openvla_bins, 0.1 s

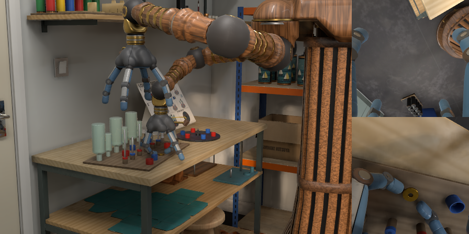R -65 162 2005, -1 98 18, -79 10 -60, 40, tips 0 -30 163, 146 0 157, 0 30 163, -146 0 158. L -127 -54 1506, 0 98 18, 27 -18 95, 195, tips 0 110 179, 110 0 179, 0 -110 179, -110 0 179. Base. Camera 1357, 0 -98 -18

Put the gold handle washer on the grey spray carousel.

129 129 128 128 128 128 52 128 128 128 128 128 128 128 128 128 128 128 128 128 128 128 128 128 128 255 128 128 128 128 128 128 128 128 128 128 128 128 128 128 128
